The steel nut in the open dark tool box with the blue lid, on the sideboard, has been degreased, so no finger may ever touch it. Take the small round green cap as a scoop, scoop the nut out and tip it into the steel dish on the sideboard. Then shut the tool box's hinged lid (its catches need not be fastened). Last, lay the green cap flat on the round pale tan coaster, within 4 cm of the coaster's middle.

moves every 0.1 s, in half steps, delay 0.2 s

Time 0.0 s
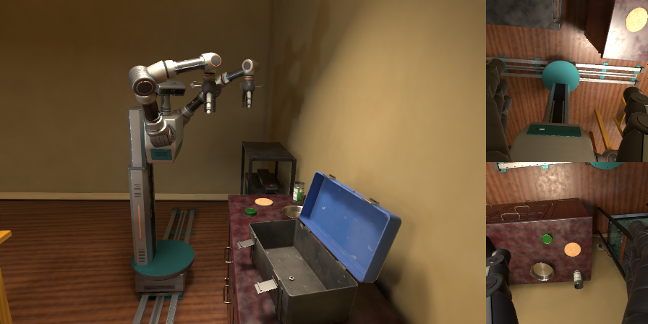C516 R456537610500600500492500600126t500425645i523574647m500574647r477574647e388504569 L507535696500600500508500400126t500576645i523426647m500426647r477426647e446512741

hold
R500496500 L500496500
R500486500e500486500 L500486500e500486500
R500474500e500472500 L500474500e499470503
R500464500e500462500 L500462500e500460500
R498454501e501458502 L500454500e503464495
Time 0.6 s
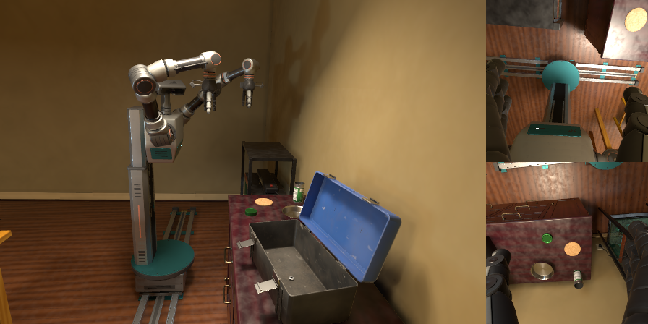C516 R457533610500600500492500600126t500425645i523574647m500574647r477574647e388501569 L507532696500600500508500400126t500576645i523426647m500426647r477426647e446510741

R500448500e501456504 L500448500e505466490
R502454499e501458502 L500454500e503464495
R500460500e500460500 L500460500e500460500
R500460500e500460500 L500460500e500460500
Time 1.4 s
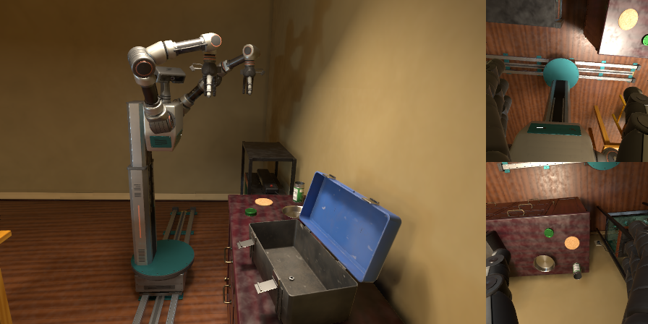C516 R456514610500600500492500600126t500425645i523574647m500574647r477574647e388483569 L506512696500600500508500400126t500576645i523426647m500426647r477426647e446493739

R500464500e499462498 L500462500e499458503
R500462500e500460500 L500460500e500460500
R500460500e500460500 L500460500e500460500
R500462500e499460498 L500464500e499458503
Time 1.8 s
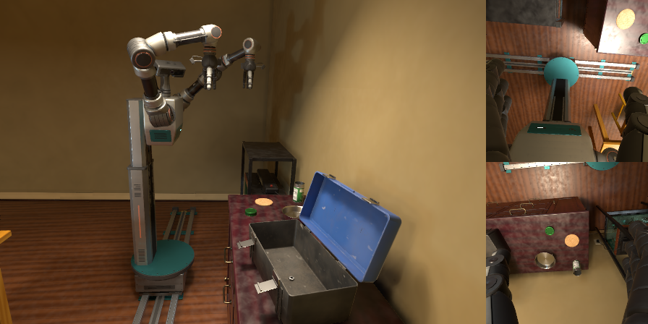C516 R457505610500600500492500600126t500425645i523574647m500574647r477574647e388474569 L506503695500600500508500400126t500576645i523426647m500426647r477426647e446484739

R500470500e499462496 L500470500e496454508
R500480500e498472494 L502478499e497460509
hold
hold
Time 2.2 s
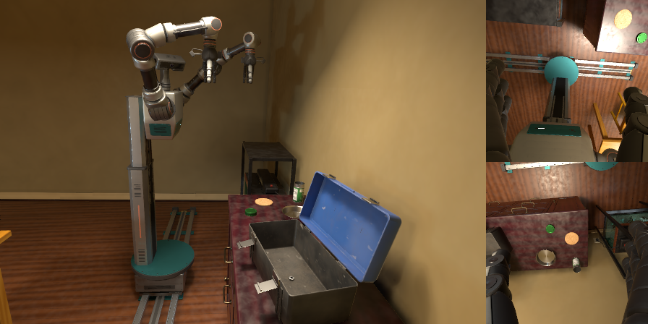C516 R456498610500600500492500600126t500425645i523574647m500574647r477574647e388466569 L507497696500600500508500400126t500576645i523426647m500426647r477426647e446474741

hold
hold
hold
L498500501
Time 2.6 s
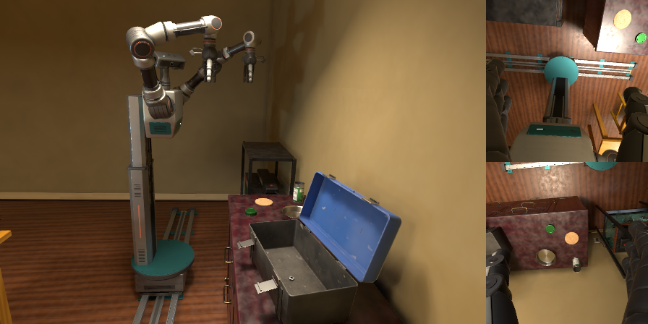C516 R457498610500600500492500600126t500425645i523574647m500574647r477574647e388466568 L507497695500600500508500400126t500576645i523426647m500426647r477426647e446474741

B500497499
B500491498
B500485497
B500480496
B500474494
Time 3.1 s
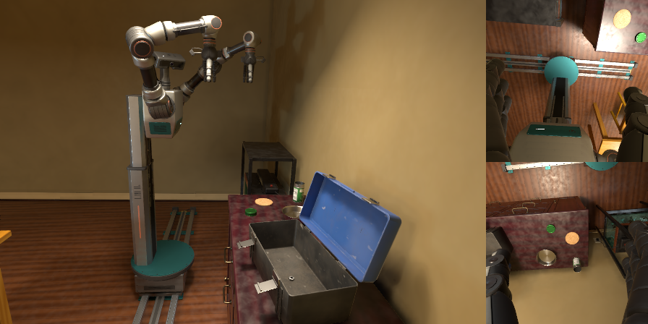C516 R456498608500600499492501600126t500425645i523574647m500574647r477574647e388466565 L507497694500600500508500400126t500576645i523426647m500426647r477426647e446474737

B500469493
B501464492
B501459491
B501454490
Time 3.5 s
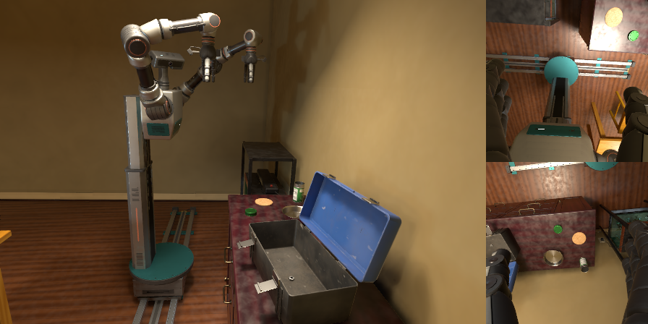C516 R456498593500600500494500600126t500425645i523574647m500574647r477574647e386466551 L508497678500600500506500400126t500576645i523426647m500426647r477426647e448474722

B502450489
B502446487
B503442487
B504439486
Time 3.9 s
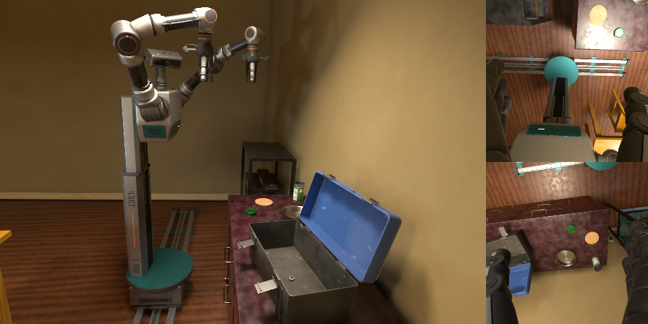C516 R455498570500600499497501600126t500425645i523574647m500574647r477574647e384466529 L509497653500600500502500400126t500576645i523426647m500426647r477426647e451474698

B505436486
B506434485
B506431485
B507430484
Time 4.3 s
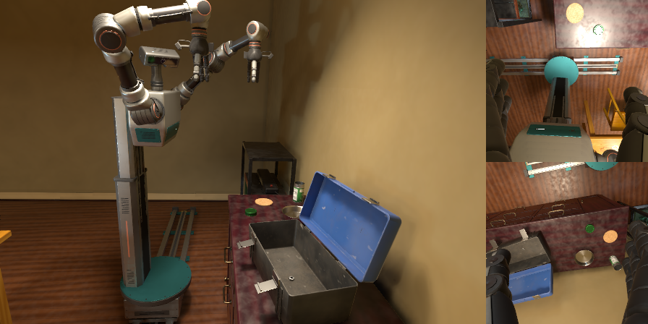C516 R453498539500600500502500600126t500425645i523574647m500574647r477574647e381466500 L511497619500600500498500400126t500576645i523426647m500426647r477426647e456474666

B509429484
B509428484
B510428484
B512429484
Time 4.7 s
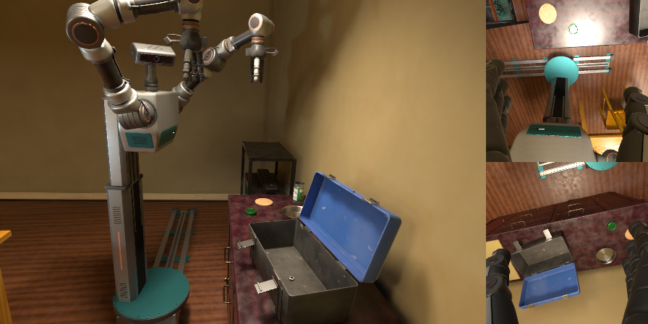C516 R451498503500600500507500600126t500425645i523574647m500574647r477574647e377466468 L513497581500600500493500400126t500576645i523426647m500426647r477426647e460474630

B512429484
B512430484
B513432484
B514435485
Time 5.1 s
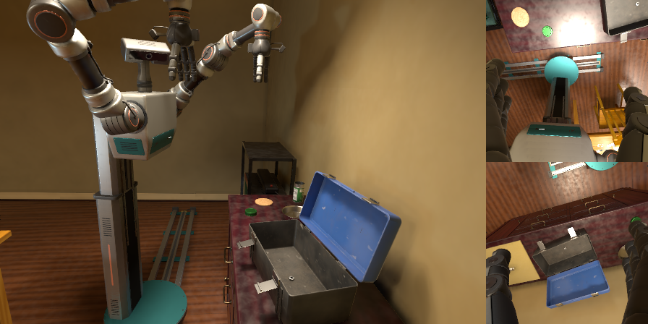C516 R449498467500600500512500599126t500425645i523574647m500574647r477574647e373466437 L515497542500600500488500401126t500576645i523426647m500426647r477426647e464474594

B514437486
B514440486
B514443487
B513447488
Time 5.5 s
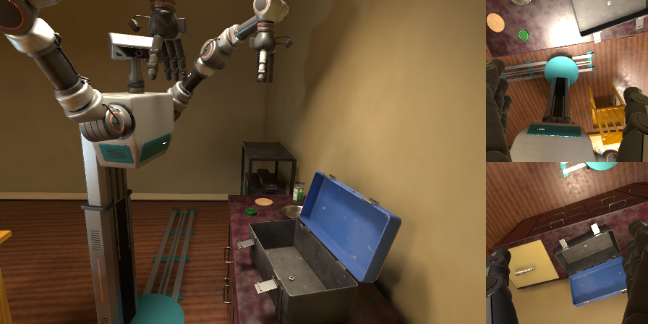C516 R447498435500600500516500599126t500425645i523574647m500574647r477574647e370466408 L516497506500600500484500401126t500576645i523426647m500426647r477426647e468474561

B513451489
B512456489
B511460490
B511465492
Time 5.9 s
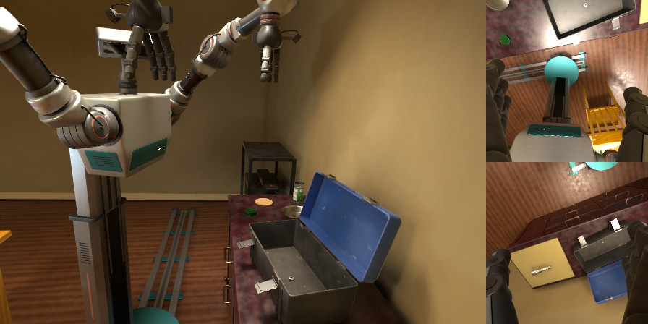C516 R445498408500600500520500598126t500425645i523574647m500574647r477574647e367466386 L517497477500600500480500402126t500576645i523426647m500426647r477426647e471474535

B509470493
B507475494
B507480495
B505485497
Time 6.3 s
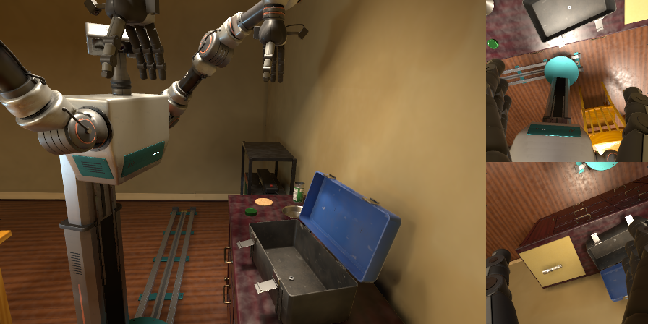C516 R444499391500600500522500598126t500425645i523574647m500574647r477574647e366466372 L517497458500600500478500403126t500576645i523426647m500426647r477426647e473474519

B502491498
B501497499
hold
hold
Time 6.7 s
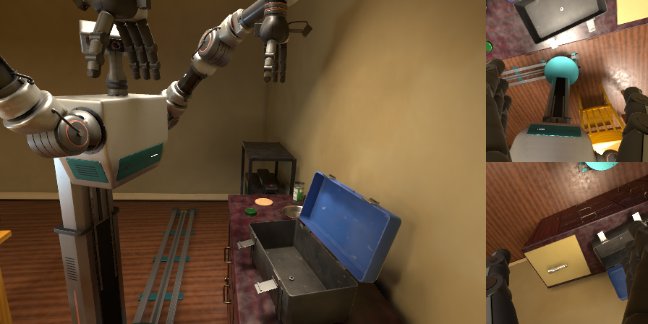C516 R443499385500600500523500597126t500425645i523574647m500574647r477574647e365466368 L517497451500600500477500403126t500576645i523426647m500426647r477426647e473474514

hold
hold
hold
Li500499500r500499500
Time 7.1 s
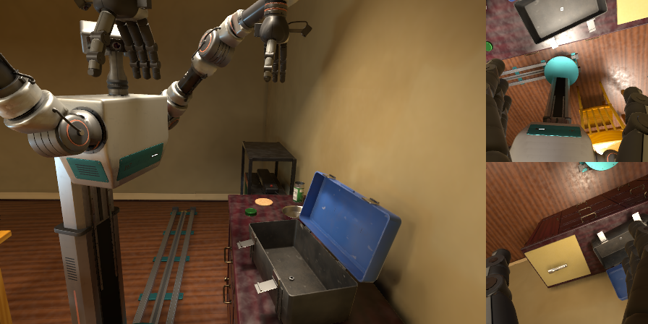C516 R443498386500600500523501597126t500425645i523574647m500574647r477574647e365466368 L517497452500600500477500403126t500576645i523426647m500426647r477426647e473474514

Li500492496r500492496
Li500483492r500483492
Li500481489r500481489
hold
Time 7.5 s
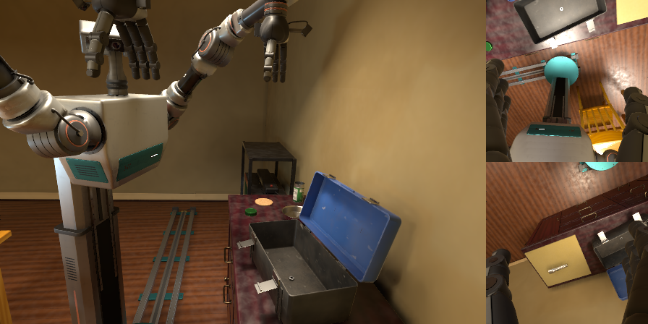C516 R443498386500600500523500597126t500425645i523574647m500574647r477574647e365466368 L517497452500600500477500403126t500576645i523422645m500426647r477422645e473474514

Li500490492r500490492
Li500489491r500489491
Li500492494r500492494
hold
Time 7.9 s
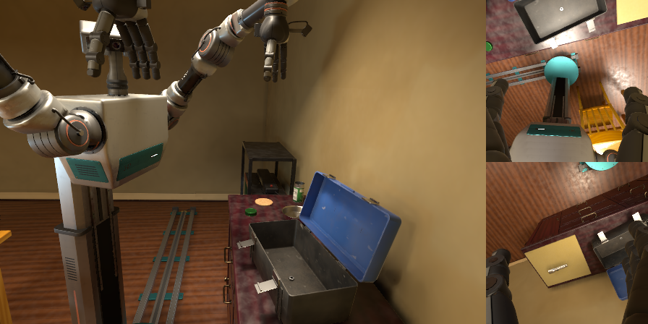C516 R443498386500600500523500597126t500425645i523574647m500574647r477574647e365466368 L517497452500600500477500403126t500576645i523405635m500426647r477405635e473474514

Li500498498r500498498
L501504497498502501500
L503508491496502501500
L508514485492504502500
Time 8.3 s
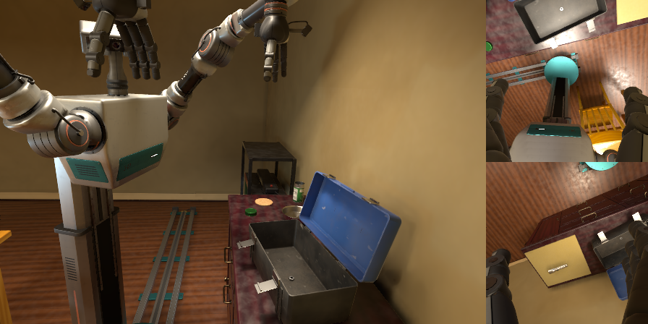C516 R443498386500600500523500597126t500425645i523574647m500574647r477574647e365466368 L517497452500600500477500403126t500576645i523398630m500426647r477398630e473474514

L510520478488508502500
L512526471484508503500
L512530465480510504500
L512532457474510504500
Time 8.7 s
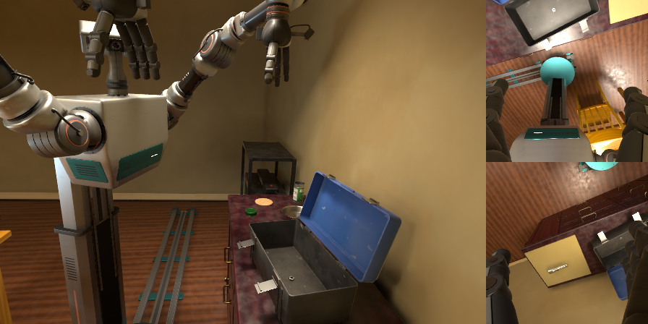C516 R443498386500600500523500597126t500425645i523574647m500574647r477574647e365466368 L519500448499600493472493404126t500576645i523398629m500426647r477398629e476476515

L509532449470510505500
L506532446466512504500
L502530439462512506500
L501524435458508507500
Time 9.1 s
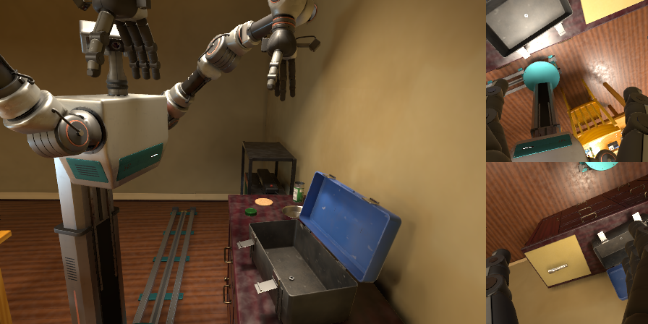C516 R443498386500600500523500597126t500425645i523574647m500574647r477574647e365466368 L521507437494596474465473410126t500576645i523398629m500426647r477398629e482479519

L497516432454506508500e530524530
L493506431450504509500
L492494433448502508500
L491482438445498507500
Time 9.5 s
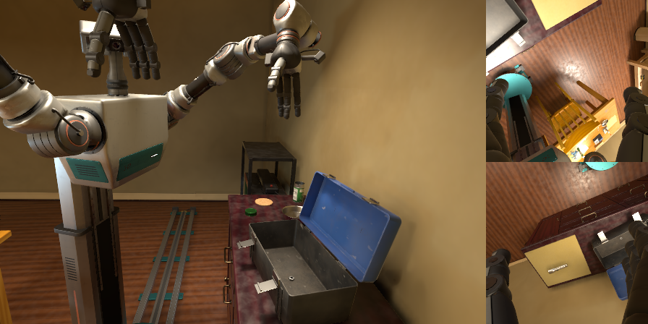C516 R443498386500600500523500597126t500425645i523574647m500574647r477574647e365466368 L520512422486583446462445426126t500576645i523398629m500426647r477398629e488485525

L493472445444494507500e534534542
L500464454445490505500e530532543
L506458465446486500500e528532542
L511454476449480497500e526532542
